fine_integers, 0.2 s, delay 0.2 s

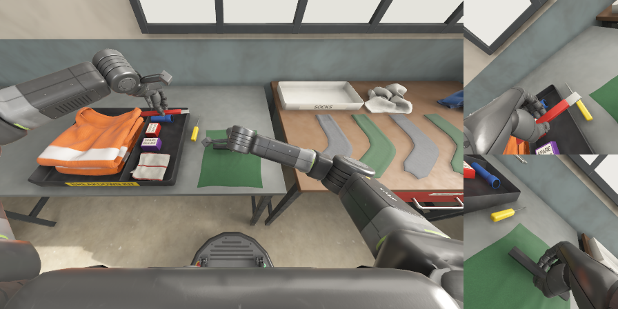R 501 2 33, 8 1 -100, 99 9 9, 14, tips 15 34 123, 19 64 125, 4 63 124, -13 61 121, -28 63 110. L 564 262 177, 0 0 -100, -100 -5 0, 12, tips 15 -32 125, 21 -59 125, 4 -59 125, -12 -58 121, -28 -57 109. Base. Head 0 52. Camera 93 2 559, 57 0 -82, 0 -100 0
50146,238,3331,20785,22800,1015,1433,1486,3394,12334,1907,6370,12496,417,6285,12362,-1285,6089,12113,-2801,6258,10962,56370,26178,17652,22755,-21638,-23,1233,1520,-3176,12463,2098,-5915,12539,369,-5904,12494,-1235,-5767,12084,-2780,-5664,10922,0,0,0,17,9079

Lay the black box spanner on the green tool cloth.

50177,398,2961,20746,22820,1036,0,1679,6925,10616,2004,3557,11166,465,5223,11875,-1169,5543,11888,-2795,6254,10963,56373,26165,17712,22754,-21641,-33,0,1714,-5973,11364,1977,-4133,11765,400,-5404,12290,-1200,-5439,11960,-2771,-5692,10922,1,0,0,14,9079
